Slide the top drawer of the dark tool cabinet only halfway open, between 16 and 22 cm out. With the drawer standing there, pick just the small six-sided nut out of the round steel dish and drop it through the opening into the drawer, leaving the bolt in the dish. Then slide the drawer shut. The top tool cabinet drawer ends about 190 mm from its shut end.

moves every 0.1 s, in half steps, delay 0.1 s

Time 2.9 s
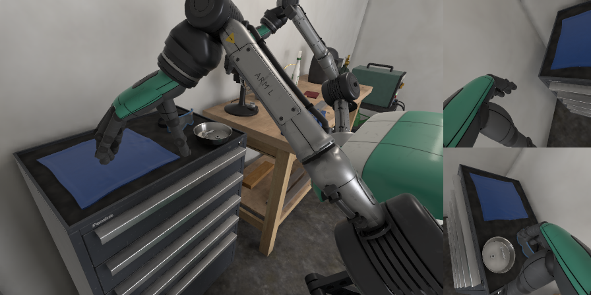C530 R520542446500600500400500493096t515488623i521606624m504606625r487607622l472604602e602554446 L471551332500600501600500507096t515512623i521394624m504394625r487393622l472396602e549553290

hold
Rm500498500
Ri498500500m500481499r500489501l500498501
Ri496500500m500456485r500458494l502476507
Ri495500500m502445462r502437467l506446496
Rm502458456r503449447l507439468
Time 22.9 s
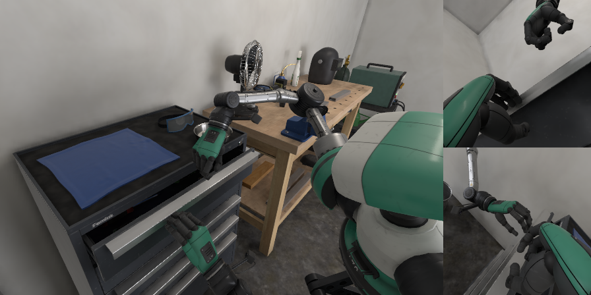C530 R497606390500600500455500411010t518529606i517565608m507543574r490540566l479539560e578566453 L475628363425517564513598489035t515478625i521429625m504427625r487427622l473425609e539624250

L461498534500500500500e482500543
L469498528i501497500
L477500522i501496500
L485498513i500499500
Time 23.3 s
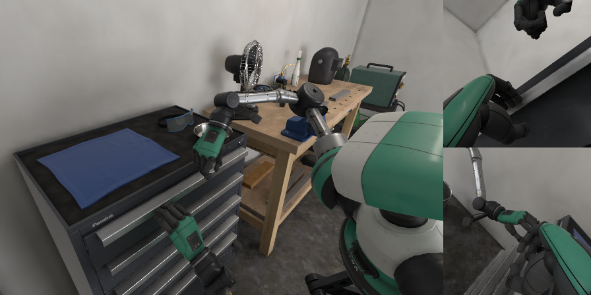C530 R497606390500600500455500411010t518529606i518565608m507543574r490540566l479539560e578566453 L467628370425517564513599489036t515478625i522427626m504428625r487427622l473425609e536624259

L492500506i499501500
Li499501500
hold
hold
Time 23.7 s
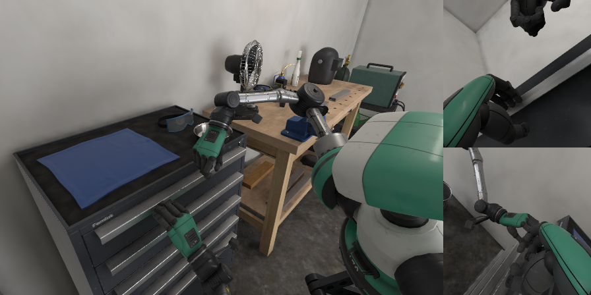C530 R497606390500600500455500411010t518529606i518565608m507543574r490540566l479539560e578566453 L466627371425517564513599489036t515478625i521427625m504428625r487427622l473425609e535624262

L505502494
L518502484
L531500472
L542500463
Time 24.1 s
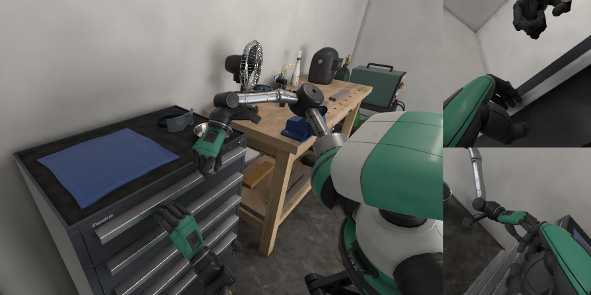C530 R497606390500600500455500411010t518529606i517565608m507543574r490540566l479539560e578566453 L468628369425517564513598489036t515478625i521427626m504428625r487427622l473425609e536624260

L546500461e519494452
L544500464
L533500473
L522500482
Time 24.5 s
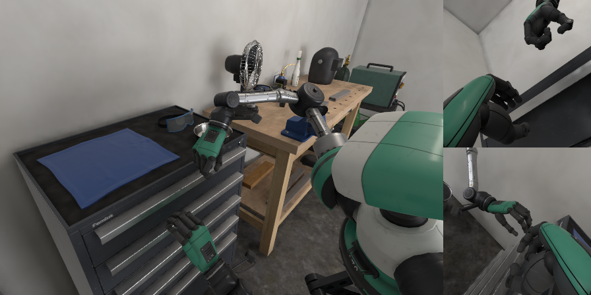C530 R497606390500600500455500411010t518529606i518565608m507543574r490540566l479539560e578566453 L477628361425517564513598489036t515478625i521427626m504428625r487427622l473425609e539624250

L511500491
hold
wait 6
L501498499
hold
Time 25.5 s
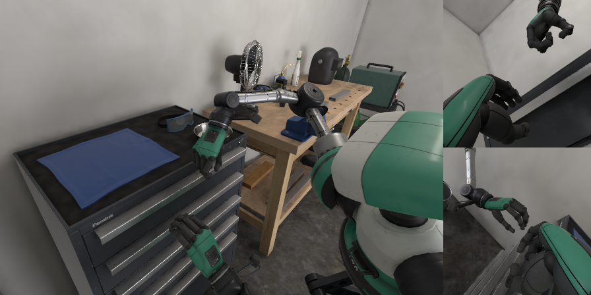C530 R497606390500600500455500411010t518529606i517565608m507543574r490540566l479539560e578566453 L479628359425517564513598489036t515478625i521427626m504428625r487427622l473425609e541624247

hold
hold
hold
hold
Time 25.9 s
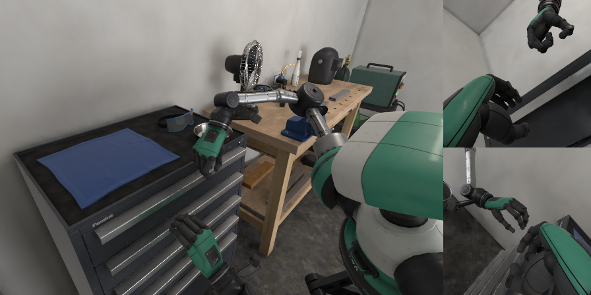C530 R497606390500600500455500411010t518529606i518565608m507543574r490540566l479539560e578566453 L480628359425517564513598489036t515478625i521427626m504428625r487427622l473425609e541624247

hold
hold
hold
hold
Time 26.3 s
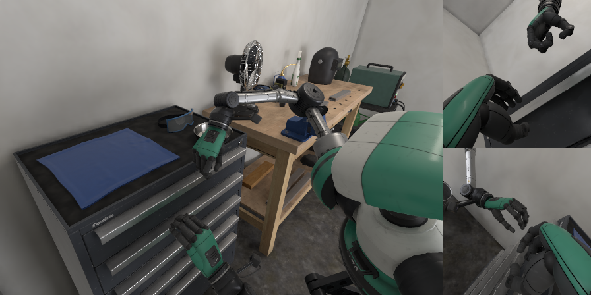C530 R497606390500600500455500411010t518529606i518565608m507543574r490540566l479539560e578566453 L480628359425517564513598489036t515478625i521427626m504428625r487427622l473425609e541624247

done
